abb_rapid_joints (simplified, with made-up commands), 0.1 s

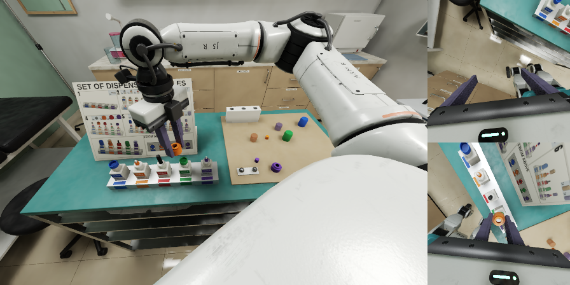R joints 106 33 -93 103 -76 93 -133, 432 -120 165, -1 -1 -100, 39 -92 0, 34. L joints 122 71 -90 121 115 -110 55, 330 310 250, 0 0 -100, 0 -100 0, 128. Torso joints 370. Base. Head -36 46. Camera 135 -47 480, 56 -41 -72, -59 -81 0
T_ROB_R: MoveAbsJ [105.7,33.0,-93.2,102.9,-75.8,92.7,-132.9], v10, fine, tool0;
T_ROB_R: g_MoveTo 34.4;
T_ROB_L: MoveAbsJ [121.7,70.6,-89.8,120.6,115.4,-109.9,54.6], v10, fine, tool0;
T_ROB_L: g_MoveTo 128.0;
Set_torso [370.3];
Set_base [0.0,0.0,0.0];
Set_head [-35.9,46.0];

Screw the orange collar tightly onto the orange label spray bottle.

T_ROB_R: MoveAbsJ [104.6,23.7,-93.0,92.7,-77.0,92.3,-139.8], v500, fine, tool0;
T_ROB_R: g_MoveTo 28.5;
T_ROB_L: MoveAbsJ [121.6,70.7,-89.8,120.7,115.4,-109.8,54.6], v10, fine, tool0;
Set_base [-0.2,0.0,0.0];
